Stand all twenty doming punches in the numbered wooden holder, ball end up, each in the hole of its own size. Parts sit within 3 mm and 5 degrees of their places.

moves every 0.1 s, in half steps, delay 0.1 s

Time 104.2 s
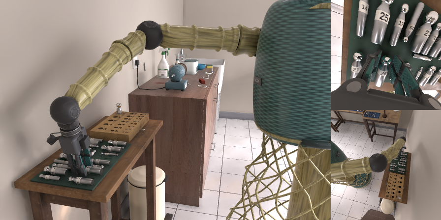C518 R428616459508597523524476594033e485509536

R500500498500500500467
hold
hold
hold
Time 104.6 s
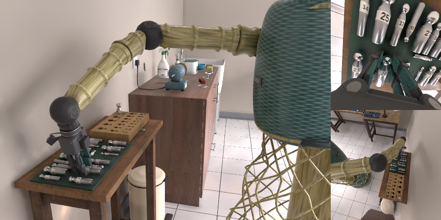C518 R428616458508597523524476594025e485509535

R500488498
R500470496500500502500
R499446508499500508500
R502430532496498516500
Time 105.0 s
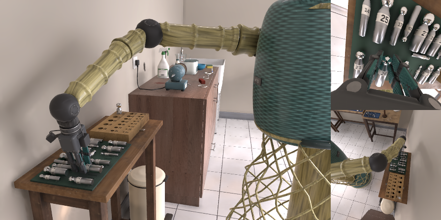C518 R428612458506597523524476594025e485507536

R502432557495496524500
R504452571495496530500
R506468573492496531500
R507476575492494533500e520440591
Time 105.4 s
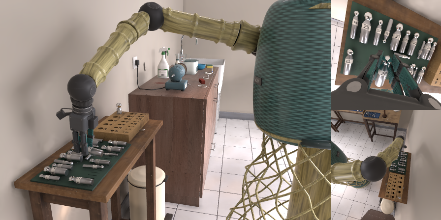C518 R429600471485597519526485595025e487491551

R507478577494494532500e523448583
R507480581496492534500e525452577
R508482584498492534500e527456576
R510484584498492532500e528464572
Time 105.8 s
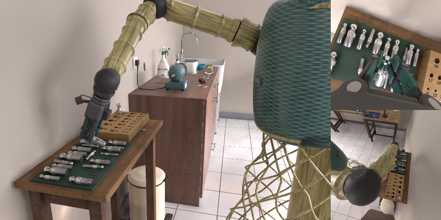C518 R429596488459590513523496597025e492478569

R508486584500494532500
R508488586502494534500
R508488587504494535500
R510490588506496535500
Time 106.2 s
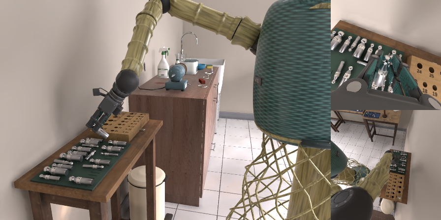C518 R431593506436576510518502598025e497472585

R508490586508498535500
R508490584510498535500
R508492584510500535500
R508492586510502535500
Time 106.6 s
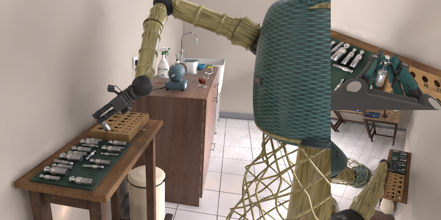C518 R432591525418556512515501599025e502475600

R508494584510504535500
R509494582510506535500e508528533
R509494580510508535500e505532527
R507494577508508535500e503536525
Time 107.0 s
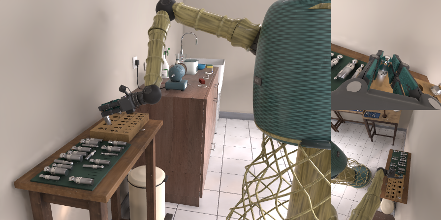C518 R434590544407531518518499598025e505481610

R509500582508508535500e503540527
R508504587508508535500e505544529
R509512578505506527500e507540527
R507520561502504516500e504534517
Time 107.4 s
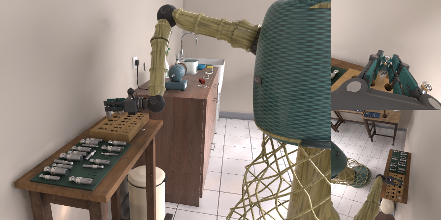C518 R435590562403506524524500597025e506489617

R504520535501502508500e501524510
R503508512
R504500504500502500500
hold
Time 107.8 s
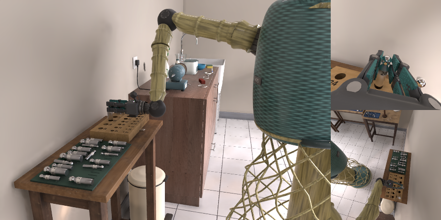C518 R436594569403501525525501597025e507494620

hold
hold
R500498498
R499498494
hold
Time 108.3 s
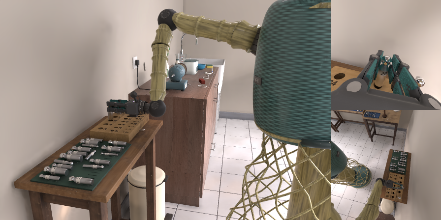C518 R436594569403501526526501597025e507494620

hold
hold
R502504500
R502512500
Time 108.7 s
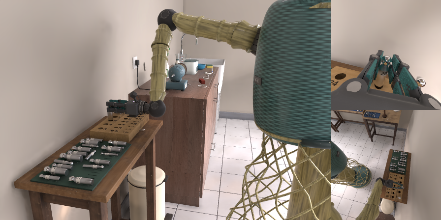C518 R436594568403501526526501597025e507494620

R500512500
R500506500
hold
R500498498
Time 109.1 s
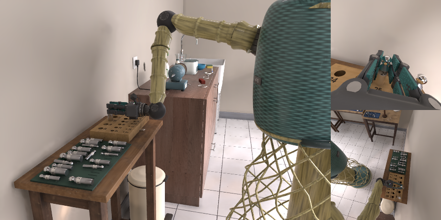C518 R436596569403501526526501597025e506496619

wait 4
R502496498
hold
R502498500500500502500
hold
hold
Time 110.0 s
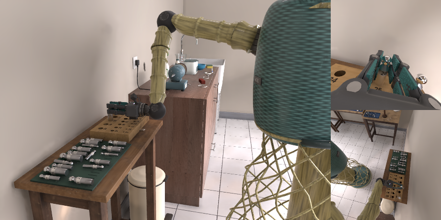C518 R436596569403501526526501597025e506496619

hold
R502504500500500498507
R502512500498500496500
R500518500499500492500
R502520498499500490500
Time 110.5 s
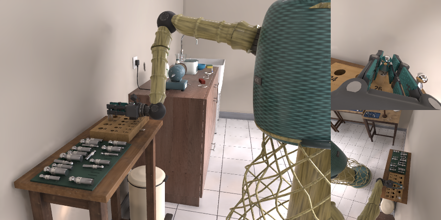C518 R436598569403502526526501597025e506497620

R502518498499500492500
R502516498498500496500
R502510500
hold
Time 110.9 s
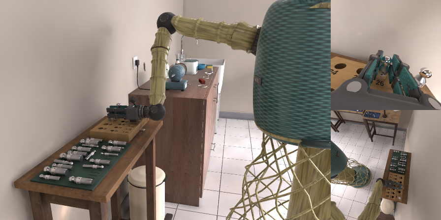C518 R436602569404507526526501597025e506498620

hold
hold
R502496498500500498510
R502496498500500498505
hold
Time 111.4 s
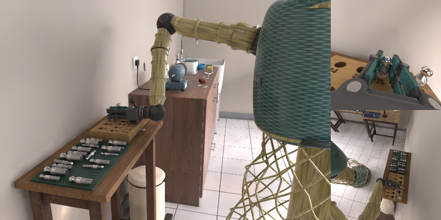C518 R436603569404508525526501597026e506499620

hold
R509496495e498492496
R525486491
R542476483499500492500
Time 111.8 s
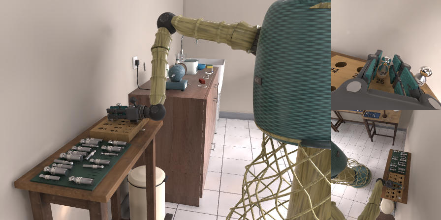C518 R437602569404508525526501597031e506498620

R553470476494500479500
R544474467491500471500
R521488454492500465500
R502500446492500463500e502454484
